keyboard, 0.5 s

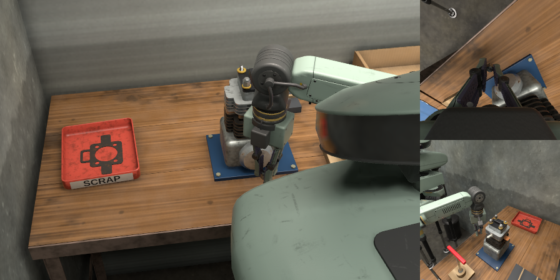R 101 768 775, 0 100 0, -87 0 48, 13. Base. Camera 846, -1 66 75, 100 2 0

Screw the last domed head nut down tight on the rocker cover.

> a2 r95 w9 q47 x6
